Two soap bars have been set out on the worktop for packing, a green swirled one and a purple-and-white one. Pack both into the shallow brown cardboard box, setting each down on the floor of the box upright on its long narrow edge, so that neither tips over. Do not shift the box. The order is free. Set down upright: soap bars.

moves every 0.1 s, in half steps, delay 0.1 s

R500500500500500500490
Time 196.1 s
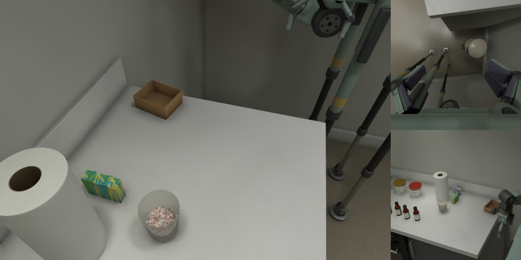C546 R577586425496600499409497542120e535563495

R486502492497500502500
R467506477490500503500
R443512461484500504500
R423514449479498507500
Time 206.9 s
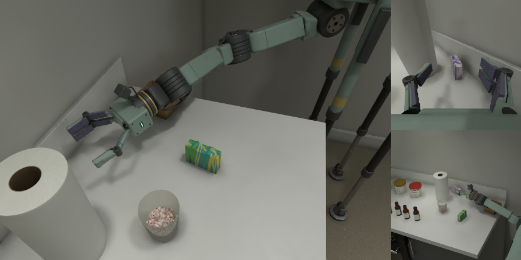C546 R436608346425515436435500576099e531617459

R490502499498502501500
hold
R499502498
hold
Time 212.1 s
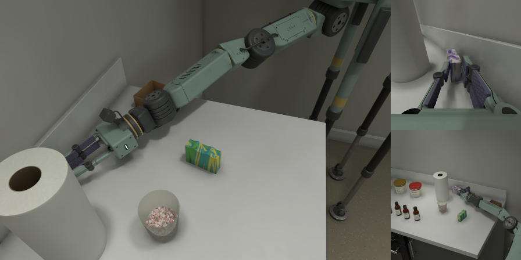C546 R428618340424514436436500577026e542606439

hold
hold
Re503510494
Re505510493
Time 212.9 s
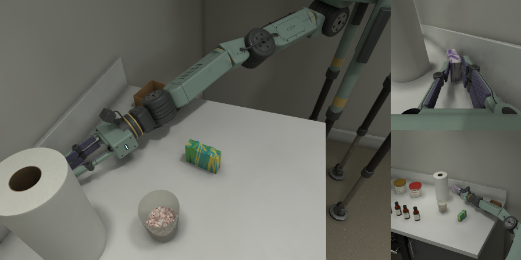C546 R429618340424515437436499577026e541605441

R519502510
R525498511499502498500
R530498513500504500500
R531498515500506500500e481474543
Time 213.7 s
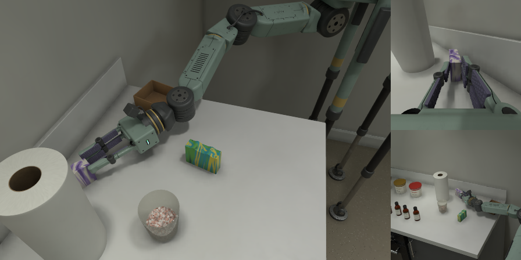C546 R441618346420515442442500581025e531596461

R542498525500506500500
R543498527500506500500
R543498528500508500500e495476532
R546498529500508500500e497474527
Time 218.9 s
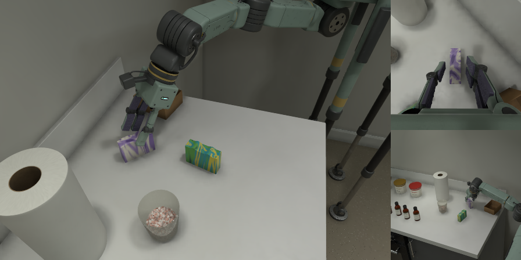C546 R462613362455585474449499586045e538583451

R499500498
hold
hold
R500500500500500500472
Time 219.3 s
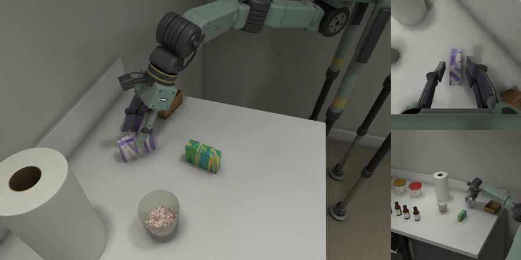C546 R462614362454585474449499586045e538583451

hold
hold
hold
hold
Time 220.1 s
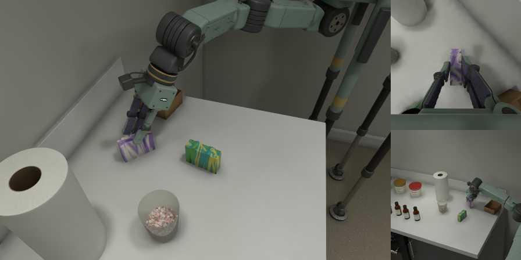C546 R462613362454585474449499586024e538583451

R502486508500502500500
R504470516498506501500
R509462527498516501500
R509464541500528500500
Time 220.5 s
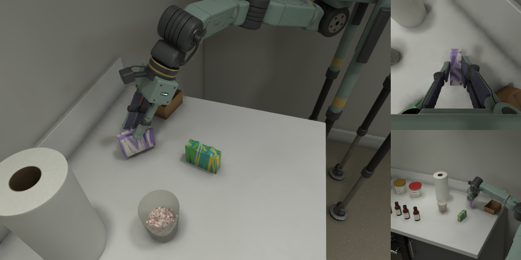C546 R463609365453585476454500589024e537580455

R510468547501534497500
R512470550501536497500
R514472554500536500500
R513474555500536500500
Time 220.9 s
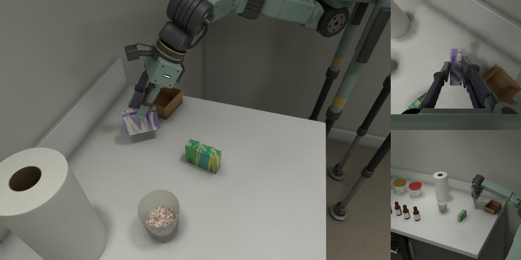C546 R466602376448585488478500598024e537575460

R514476557500538500500
R515478556500538500500
R515482556502536499500
R516486557502536499500
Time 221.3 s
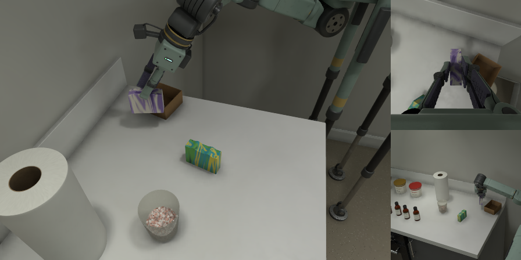C546 R469598388447585503506500600024e537570466

R516488557500536500500
R516492560500536500500
R515498558502536499500
R515502556502534499500
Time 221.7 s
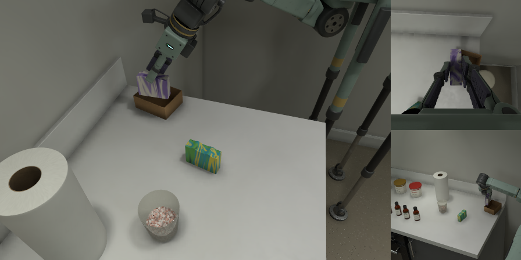C546 R472596399449585515529501596024e536567470

R513504548500530500500
R512508537499524498500
R508508526501516497500
R504506516502510499500
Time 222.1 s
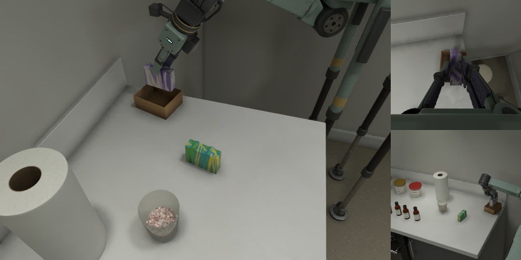C546 R474597409454585525549500587024e536566475

R502504508
R502502503500502500500
hold
hold
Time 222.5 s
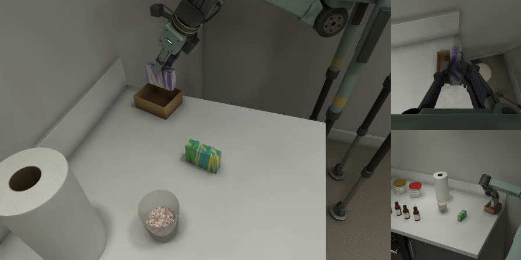C546 R475598410454585527551500586024e536566476

R497510504
R495524507500502500500
R497536506
R499540503
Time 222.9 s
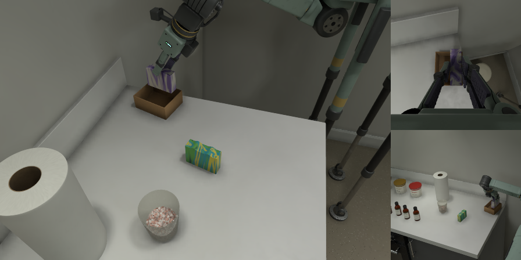C546 R474603411455585527552500586024e534568477

R500538500
R500534500
R500526500
R501520502
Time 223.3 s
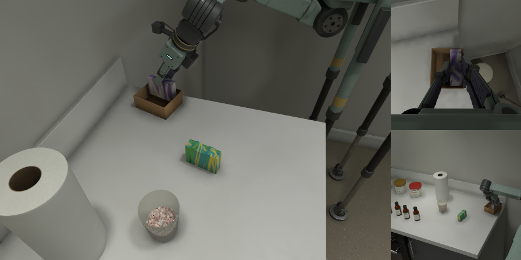C546 R474610411455585527552500586024e533571479

R501514502
R500510500
hold
hold
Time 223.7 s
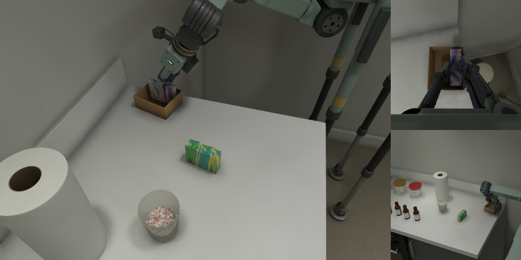C546 R474613411455585527552500586024e532572479

hold
R500500500
R500502500
hold
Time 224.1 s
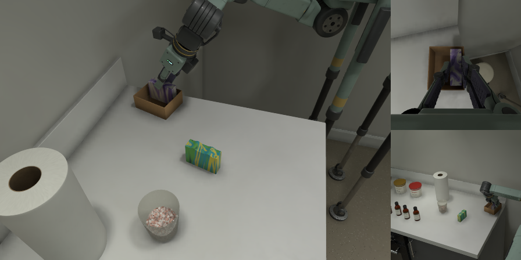C546 R474613411455585527552500586024e532572479

R500504500
hold
R500500500
hold
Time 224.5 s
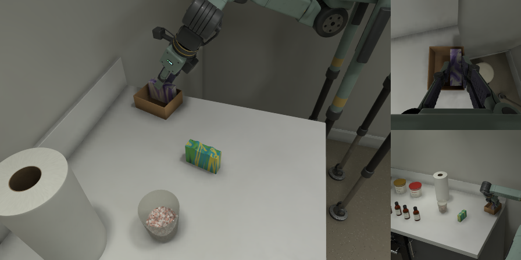C546 R474613411455585527552500586024e532572479

hold
hold
hold
hold
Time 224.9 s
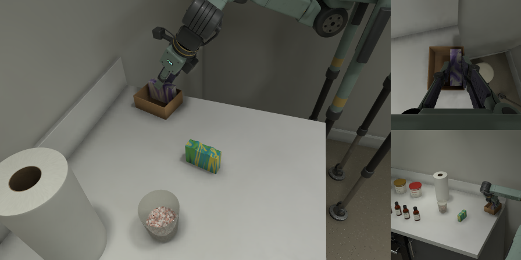C546 R474613411455585527552500586024e532572479

R500500500500500500540
R500500500500500500540
R500500500500500500540
R500500500500500500540
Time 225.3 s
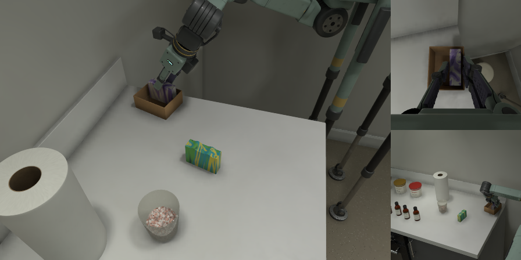C546 R474613411455585527552500586039e532572479

R500500500500500500540
R500500500500500500540
R500500500500500500540
R500500500500500500540
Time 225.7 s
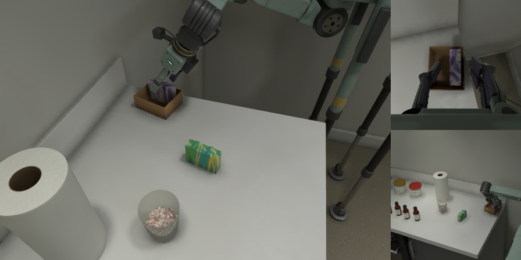C546 R474613411455585527552500586074e532572479

R500500500500500500536
hold
hold
hold
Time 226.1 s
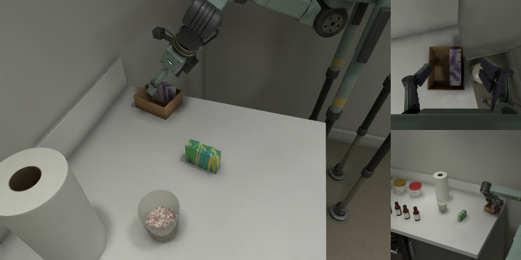C546 R474613411455585527552500586109e532572479

hold
hold
hold
hold
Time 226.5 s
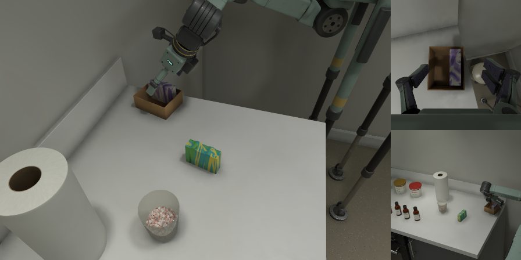C546 R474613411455585527552500586110e532572479

hold
hold
R500490500
R502472499
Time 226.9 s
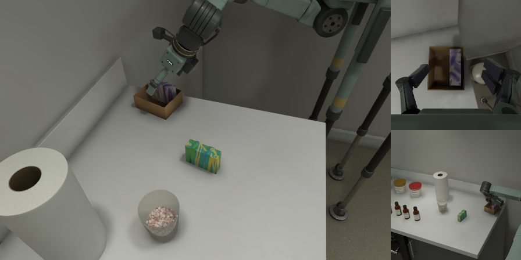C546 R474612411455585527552500586110e532572479

R506464490500496500500
R513472474500488500500
R521484463499480498500
R524490457499470498500
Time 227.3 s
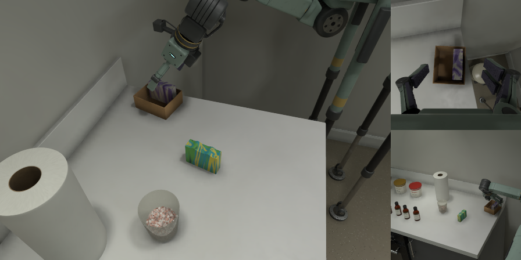C546 R477606407453585523545500590110e534569477

R524492457499464498500
R522494458499462498500
R522494458498460497500
R522494458498460497500
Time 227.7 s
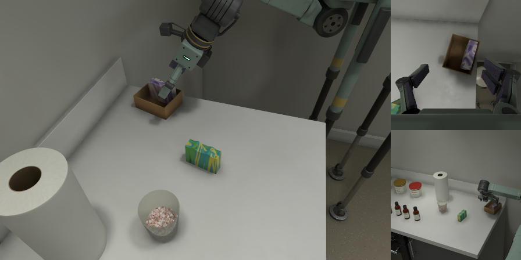C546 R482604397450586509518500598110e534569478

R522496458499462498500
R522496458501462497500
R522496458501462497500
R524494457498462497500e491522496
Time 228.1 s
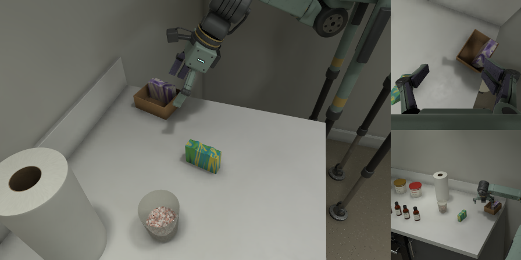C546 R487604388451587495489500599110e534569478

R525496458498464497500e488532491
R522498458501462497500e491526489
R522498458502462499500
R525496458501462497500
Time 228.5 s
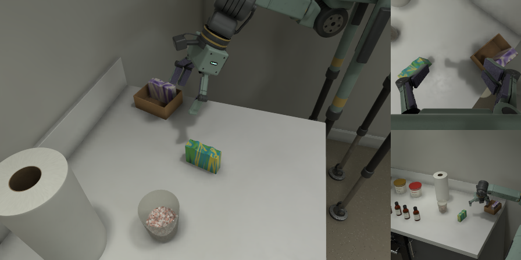C546 R492603379456588482462499592110e532574476

R525498458501462497500
R524498457499462498500
R524498457501462497500
R523498459501462497500
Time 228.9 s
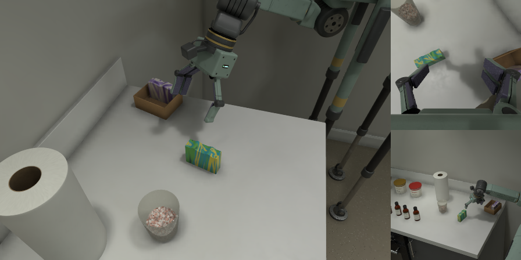C546 R497602370465589472437500578110e532576472

R525500458502462499500
R523502459502464499500
R522502462501466497500
R518502467499470498500
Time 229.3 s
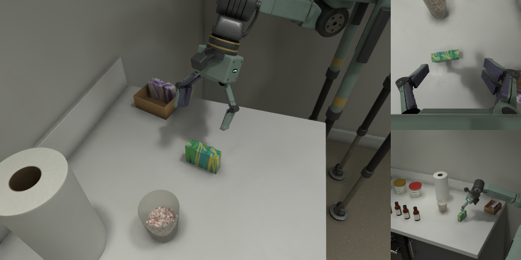C546 R502602361475590464418500557110e533579466

R514502476500478500500
R509502483500486500500
R508502489500492500500
hold
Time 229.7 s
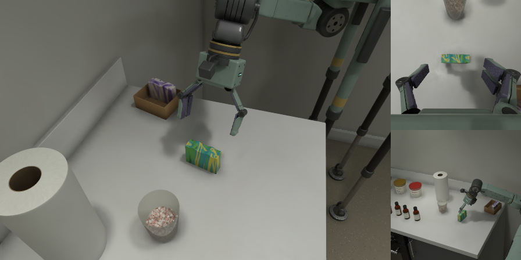C546 R504603357480590462412500547110e534580463

hold
R500500500500500500500
hold
hold
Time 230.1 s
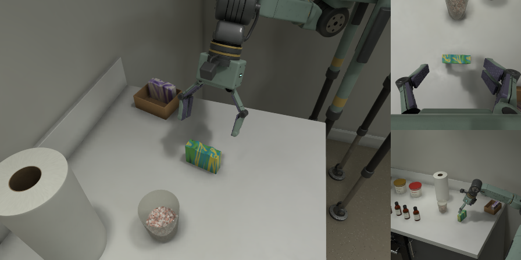C546 R504603357480590462412500547110e534580463

R497512495500500500492
R494526490500502500500
R492538486500504500500
R489542485500504500500
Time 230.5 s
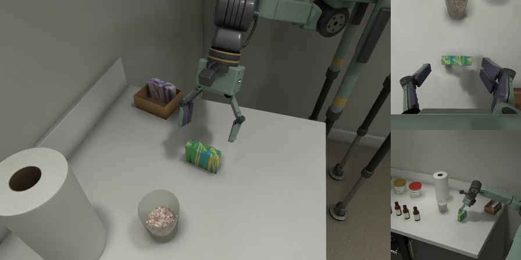C546 R503608355479590462412500548102e533582462

R491538484
R494532485
R495522491
R495514496
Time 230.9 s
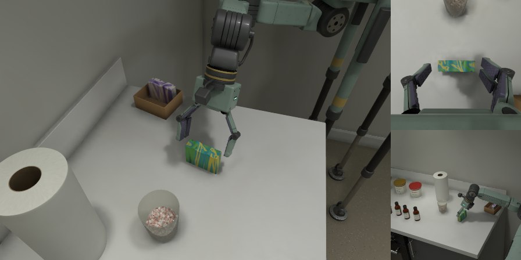C546 R502615352479590462413500548102e533585460

hold
hold
hold
R500500500500502500472
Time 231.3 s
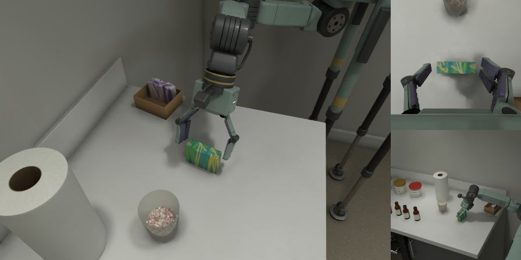C546 R502615352479590462413500549102e533586460

hold
hold
hold
hold
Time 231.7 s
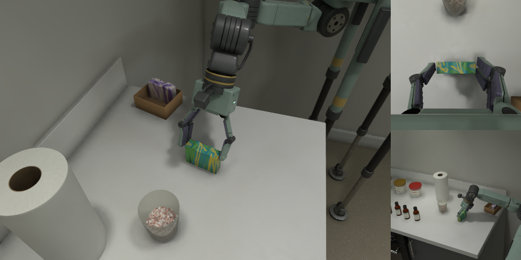C546 R502615352479590462413500549082e533586460

hold
hold
hold
R498496501
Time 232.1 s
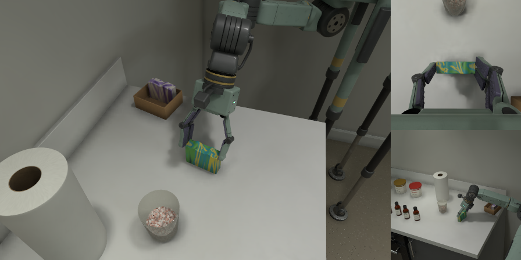C546 R502615352479590463413500549081e533585459

R495484507
R489470518
R476462539
R462460558
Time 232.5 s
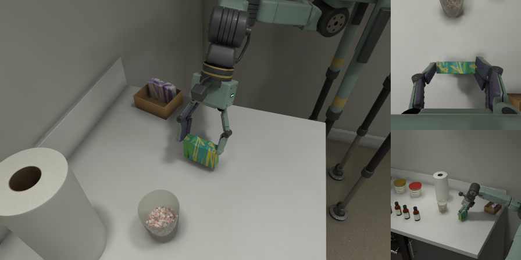C546 R499610356478590463413500549081e533583462

R452462573
R447464581500502500500
R446468583
R447470581500502500500
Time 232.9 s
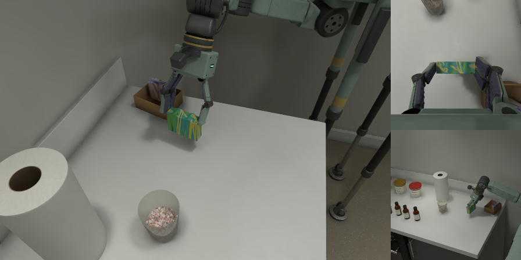C546 R488603372478590462413500550081e530580475

R446474583e490500552
R446480583502502499500
R445486582
R447490578500502500500
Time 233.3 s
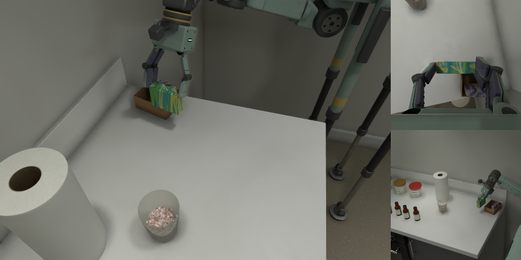C546 R476598390478590463414500551081e528580486

R456498568
R465506552500502500500
R476508534
R488508520
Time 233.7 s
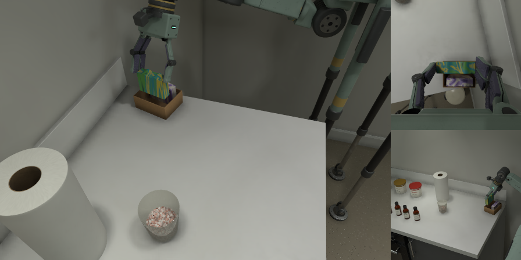C546 R468599402478590463415500552081e528581493

R494506510
hold
R500500500
R500500500
